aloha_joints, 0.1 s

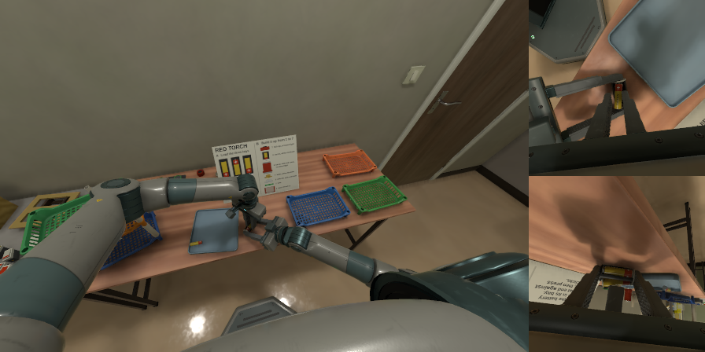R joints 1 32 -44 113 -164 34 -172, 489 -51 21, 60 59 -55, -70 72 0, 62. L joints 67 9 -101 94 -113 78 -136, 487 -52 52, -2 1 -100, 72 69 -1, 20. Torso joints 833. Base. Camera 131 -21 775, 64 -17 -75, -25 -97 0
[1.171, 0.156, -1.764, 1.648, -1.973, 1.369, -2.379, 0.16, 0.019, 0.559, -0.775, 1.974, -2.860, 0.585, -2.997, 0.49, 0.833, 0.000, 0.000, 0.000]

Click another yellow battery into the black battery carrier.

[1.174, 0.162, -1.762, 1.661, -1.970, 1.372, -2.374, 0.16, 0.019, 0.559, -0.775, 1.974, -2.860, 0.585, -2.996, 0.41, 0.832, 0.000, 0.000, 0.000]
